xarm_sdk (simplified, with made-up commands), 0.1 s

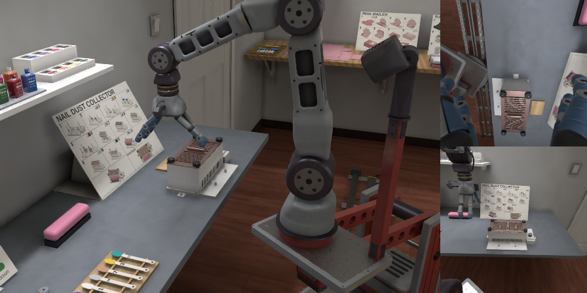R 560 -320 993, -3 1 -100, 60 -80 -3, 126, tips 18 -98 130, 18 97 133, -18 95 136, -18 -95 136. Base. Camera 1197 760 1530, -55 -73 -40, -80 60 0
arm.set_servo_cartesian([559.7, -319.5, 993.5, -178.3, 0.9, 37.1])
arm.set_gripper_position(850)
arm.move_thumb(18.2, -97.7, 129.9)
arm.move_index(18.4, 97.5, 132.6)
arm.move_middle(-18.4, 94.6, 135.9)
arm.move_ring(-18.4, -94.6, 136.0)
base.move(0.0, 0.0, 0.0)

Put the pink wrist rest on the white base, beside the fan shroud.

arm.set_servo_cartesian([604.5, -314.8, 973.6, -178.5, 1.7, 49.0])
arm.move_thumb(18.2, -93.1, 132.1)
arm.move_index(18.4, 93.9, 134.2)
arm.move_middle(-18.4, 94.2, 133.9)
arm.move_ring(-18.4, -94.2, 133.9)
